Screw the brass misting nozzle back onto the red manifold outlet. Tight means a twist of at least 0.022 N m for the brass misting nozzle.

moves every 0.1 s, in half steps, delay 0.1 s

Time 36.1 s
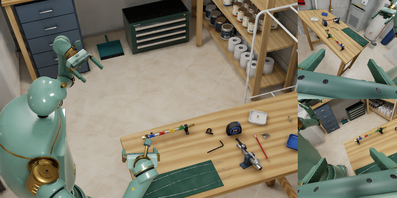C544 R467795479485552584599513509110e433816402 L411786592570545445440497420110e360831637

hold
R498494500e497488494 L498494500e494494501
R496480500e491466485 L496482500e482480502
R494464499e484444483 L494466499500500498500e472464501
R496452498500500498500e483432486 L494452499e470448503
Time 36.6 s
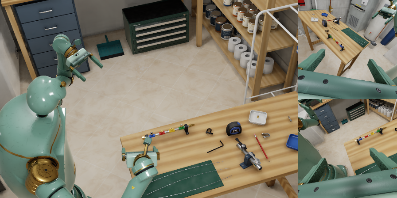C544 R467792479485552584599513509110e432813400 L411783592570545445440497420110e359829637

R498444498e487428491 L496444498e472438507
R500450500e487436493 L500452500e478444504
R500458500e487444495 L500458500e482454500
R500460500e488448497 L500460500e482456500
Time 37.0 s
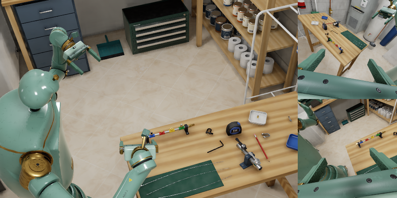C544 R467781479486552584599512509110e429798398 L411772592571545445440498420110e353817639

R500458500e490448499 L500458500e482452502
R500460500e490450499 L500460500e484454501
R500462500e490452499 L500462500e484456499
R502466500e490452499 L500464500e484458497
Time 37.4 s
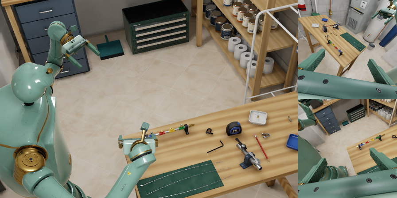C544 R467773479486552584599512509110e427787398 L411764592571545445440498420110e350807639

R502474500500500502500e488454497 L500474500e481466494
Re492472497 L502488500500500502500e483482494
hold
hold
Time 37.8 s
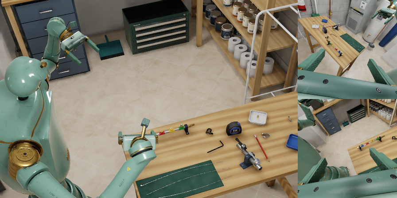C544 R467768479485552584599513509110e425778398 L411759592570546445440497420110e346800638

hold
hold
R498498500
B500502498
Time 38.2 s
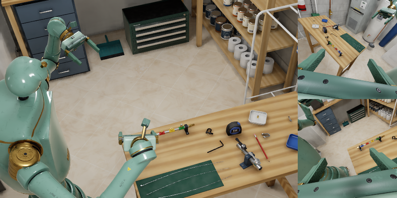C544 R467769479485552584599513509110e425778398 L411760592570546445440497420110e346800638

B500504495
B500508492
B499512488
B499515484
